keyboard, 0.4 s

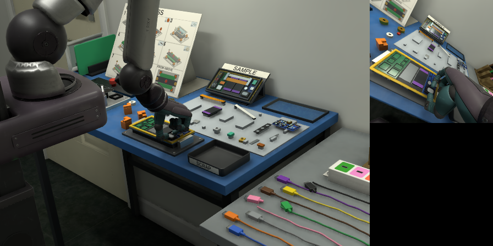R -82 593 1191, -6 100 4, 74 2 67, 7, tips 17 30 107, 18 61 108, 7 45 63, -10 43 56, -22 42 51. Base. Camera 617, -3 42 91, 100 8 0

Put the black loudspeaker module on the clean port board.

> d7 r4 s1 z3 index -1 1 0
